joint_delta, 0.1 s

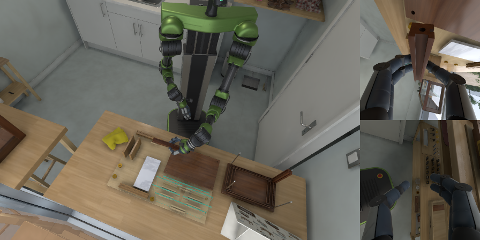R joints -11 -35 141 35 -107 17, 283 -71 854, 50 46 -73, 87 -25 43, 42, tips 0 -30 146, 12 29 146, -12 29 146. L joints -26 34 77 31 -68 -148, 587 -207 955, -34 -69 -64, 94 -28 -19, 20, tips 0 18 144, 12 -19 146, -12 -19 146. Torso joints 576. Base. Camera 1104 -230 2038, -55 6 -83, 2 100 6

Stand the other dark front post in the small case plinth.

R509585493650503552499t500500500i500500500m500500500 L603475562663413501485t500477489i500521492m500522491 B500500500
